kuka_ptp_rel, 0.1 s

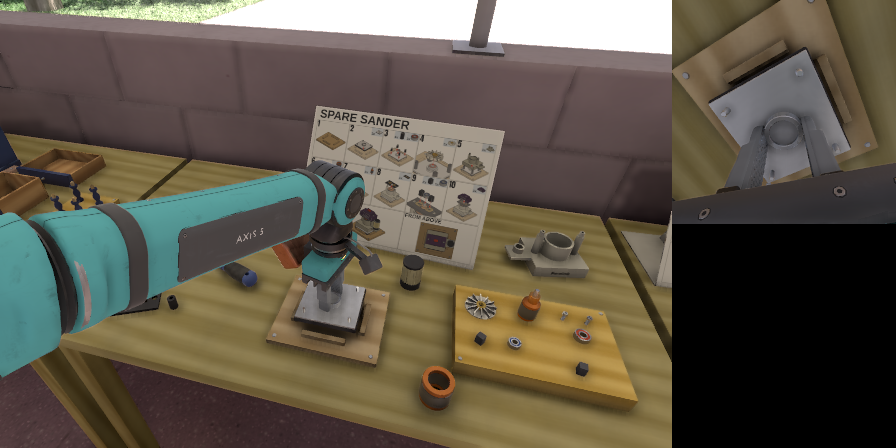R joints 12 -5 111 0 73 -97, 584 -113 898, 0 -1 -100, -100 9 0, 34. Camera 138 -316 1434, 73 32 -60, 41 -91 1

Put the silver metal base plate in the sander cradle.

PTP_REL {A1 0.05, A2 0.04, A3 0.19, A4 0.00, A5 -0.22, A6 -0.05}
GRIP(24.3)
